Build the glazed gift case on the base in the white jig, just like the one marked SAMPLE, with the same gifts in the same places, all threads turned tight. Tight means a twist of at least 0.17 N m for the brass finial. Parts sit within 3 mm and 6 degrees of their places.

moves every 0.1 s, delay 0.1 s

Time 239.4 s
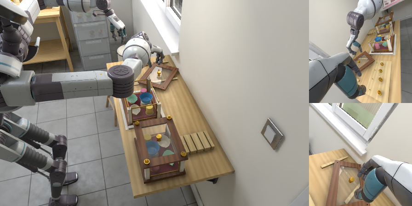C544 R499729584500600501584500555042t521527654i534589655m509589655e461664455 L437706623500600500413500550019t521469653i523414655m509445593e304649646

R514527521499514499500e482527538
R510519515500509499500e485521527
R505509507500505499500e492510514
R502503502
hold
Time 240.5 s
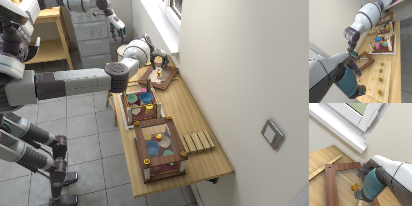C544 R506742593499600499594501535042t521527654i534589655m509589655e453674473 L437707623500600500413500550019t521469653i523414655m509445593e304649646

R503516499501500500500
R503521500
R502520500
R500519500
R500516500
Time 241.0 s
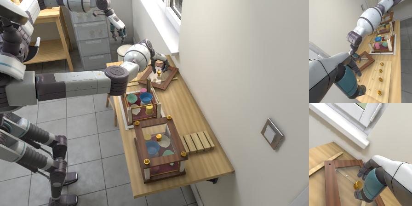C544 R507751593499600500594501535042t521527654i534589655m509589655e452679473 L437707623500600500413500550019t521469653i523414655m509445593e304649646

R500509500e499502501
Re500498500
hold
hold
Rt500505500i500497500m500498500
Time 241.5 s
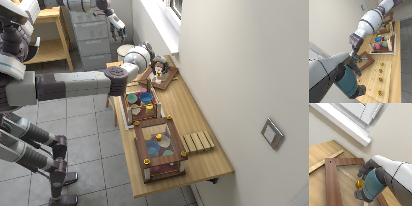C544 R507754593500600500594500535042t521527654i534589655m509589655e451680474 L437707623500600500413500550019t521469653i523414655m509445593e304649646

Rt500508500i500493500m500495500
Rm500495500
Rt500506500i500493500m500495500
Rt500505500i500493500m500494500
Rt500501500i500493500m500495500
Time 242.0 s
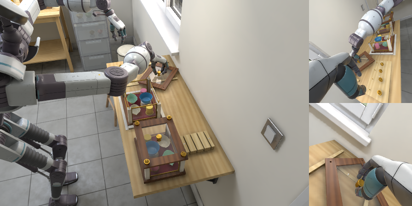C544 R507754593499600500594501535027t521535654i534581655m509583655e451680474 L437707623500600500413500550019t521469653i523414655m509445593e304649646

Rt500499500i500493500m500494500
Ri500493499m500494499
Ri500498499m500494499
Rt500503499i499497499m500499500
Rt501514497i498494498m500497499
Rt502522494i498489497m499494497
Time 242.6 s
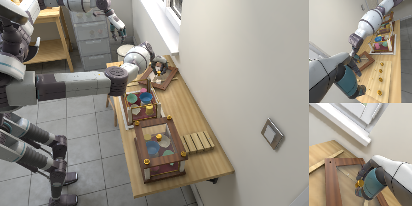C544 R507754593499600500594501535021t521533654i534575655m509575655e451680474 L437707623500600500413500550019t521469653i523414655m509445593e304649646

Rt502522494m499492496
Ri498488496
R500498500
R498492500
R495485500500499500500
R492480501500495500500t503521494i498488496m500492497
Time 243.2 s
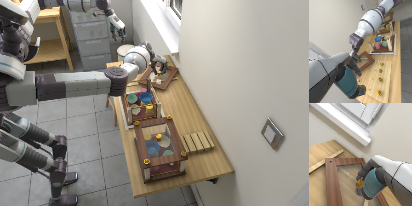C544 R507753593499600500594501535017t521536653i534574655m508575654e451680473 L437707623500600500413500550019t521469653i523414655m509445593e304649646

R490479503500491500500
R489483505500486500500t503524492i498487495m500491496
R489488507500482500500t504527491i497486495m500489495
R488491508500480500500t504528491i497485495e505494492
R489489507501481501500m499488495e505493492
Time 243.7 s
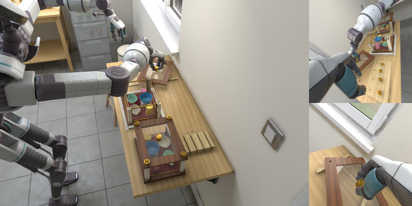C544 R502745595500600500585500553017t521537653i535573655m509575654e454677469 L437707623500600500413500550019t521469653i523414655m509445593e304649646

R489488505501481501500
R490488503500480500500
R490485503500480500500
R491479502501481501500
R494469501501487501500
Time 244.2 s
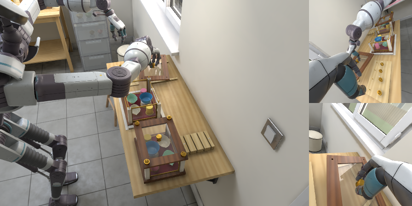C544 R496739598501600500560500580016t521538653i535572655m508575654e456674465 L437707623500600500413500550019t521469653i523414655m509445593e304649646

R497461500e505479497
R498456500500499501500e504475499
R498456500e504476499
R498458500e503478500
R499459500e502479500
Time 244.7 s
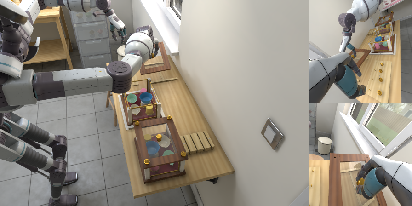C544 R494720598500600500550500586012t521540653i535571655m508574654e458664463 L437707623500600500413500550019t521469653i523414655m509445593e304649646

R501464500e501481500
R500475499
R500485499
hold
R500499500
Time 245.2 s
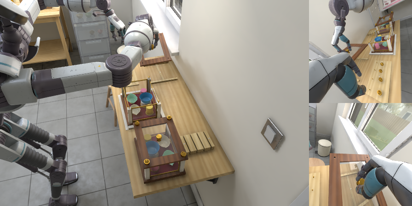C544 R493704598499600500550500586012t521540653i535571655m508574654e459656463 L437707623500600500413500550019t521469653i523414655m509445593e304649646

hold
hold
Rt502523491
hold
hold
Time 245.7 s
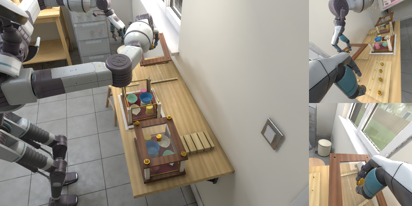C544 R493704598499600500550500586012t521540653i535571655m508574654e459656463 L437707623500600500413500550019t521469653i523414655m509445593e304649646

R498499489496498501500
R495499478492497502500
R494497468490497503500
R493497462488496503500e505489484
R493498460489496503500e506489479
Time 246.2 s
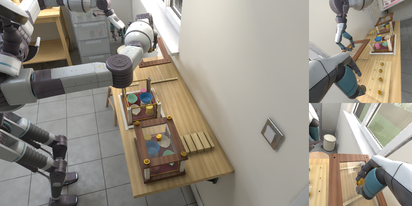C544 R491704588496599489547512588012t521540652i535571654m508574654e460655459 L437707623500600500413500550019t521469653i523414655m509445593e304649646

R492498460492497502500e507492474
R492499459495499502500e508497466
R492498458e508498461
R492500457e507500459
R492498457e505500458
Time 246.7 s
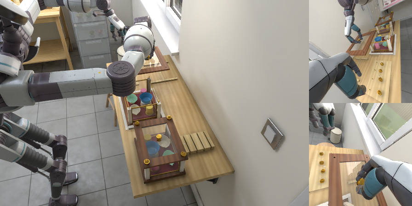C544 R487705566495598479543521588012t521540652i535571654m508574654e464652443 L437707623500600500413500550019t521469653i523414655m509445593e304649646

R492498458e503500458
R492499458e501500457
R492499458e500500459
R492499458e499500460
R492499458e497501459
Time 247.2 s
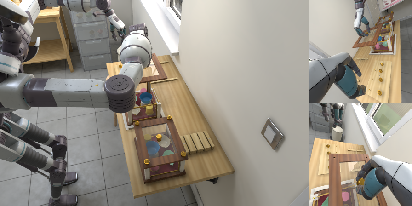C544 R482705543495598479543521588012t521540652i535571654m508574654e465652420 L437707623500600500413500550019t521469653i523414655m509445593e304649646

R492498458e495500459
R492498458e494500460
R492501458e493501461
R493507461e491504461
R494513466e491506467
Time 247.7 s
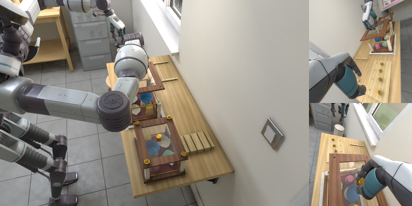C544 R478705521495598479543521588012t521540652i535571654m508574654e462653398 L437707623500600500413500550019t521469653i523414655m509445593e304649646

R495518478e494509480
R498519489e497509491
R499511498
R500504500
hold
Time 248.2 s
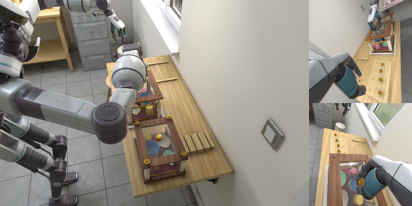C544 R476714513494598479543522588012t521540652i535571654m508574654e459657387 L437707623500600500413500550019t521469653i523414655m509445593e304649646

hold
hold
hold
hold
R499507500
R499514500500501499500
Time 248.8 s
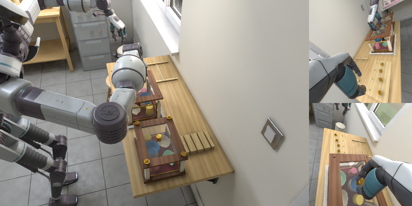C544 R476714513494597478543522587012t521540652i535571654m508574654e459657387 L437707623500600500413500550019t521469653i523414655m509445593e304649646

R499513499
R500505500
R500501500t502523493i496487495m500489495
R499500500
R499500500501498500500
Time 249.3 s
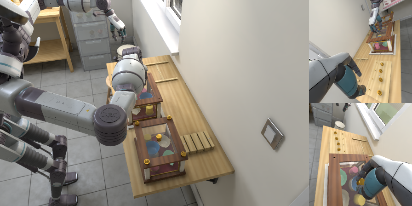C544 R476719513495598478544522587012t521540652i534571654m508574654e459660387 L437707623500600500413500550019t521469653i523414655m509445593e304649646

R500500500501497500500
R500500500500498500500
R500500500
R500500500500503500500
R500499500500507500500
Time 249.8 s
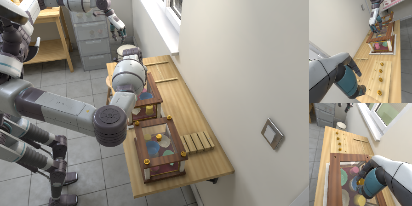C544 R476720513495598479542521588012t521540653i534571654m508574654e459661387 L437707623500600500413500550019t521469653i523414655m509445593e304649646

R500499500
R500500500
R500501500500499500500
R500502500500497500500
hold
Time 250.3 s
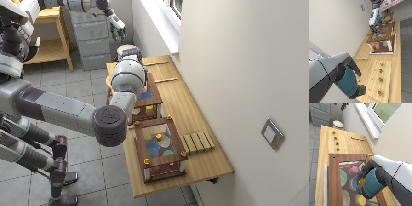C544 R476720513494598479546521586012t520540653i534571654m508574654e459661387 L437707623500600500413500550019t521469653i523414655m509445593e304649646

hold
hold
hold
hold
R500500499500498499500
R500501499500497500500
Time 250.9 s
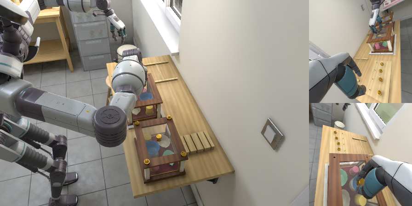C544 R476721513495598479544521587012t521540653i533571654m508574654e459662387 L437707623500600500413500550019t521469653i523414655m509445593e304649646

R500502499500497500500
R501501500500499500500
R501500501500502500500e500498500
R500499502500503500500e501496501
R499499502501504500500
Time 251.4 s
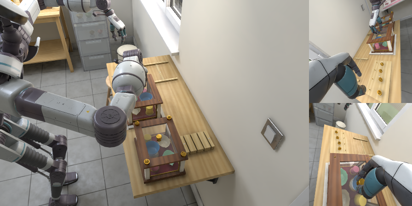C544 R476722513495598478544522587012t521540653i533571655m508574654e459662387 L437706623500600500413500550019t521469653i523414655m509445593e304649646

R499500501501504500500
R499499500
R498500499
R499500499500499500500
R500499499500497500500
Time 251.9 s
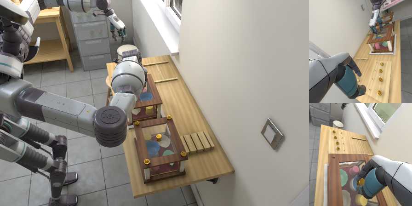C544 R476722513494598479547521586012t520540653i533571654m508574654e459662387 L437707623500600500413500550019t521469653i523414655m509445593e304649646

R500499499
R501500499500498500500
R501501500500499500500
R500502501500501500500
R500502501
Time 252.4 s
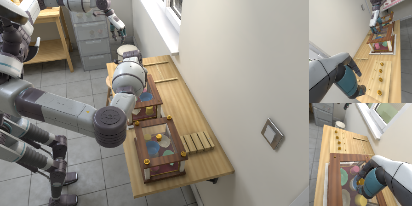C544 R476723513495598479544521587012t521540653i533571655m508574654e459662387 L437707623500600500413500550019t521469653i523414655m509445593e304649646

hold
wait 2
R499499500
R499500500
R500501500
R500501500
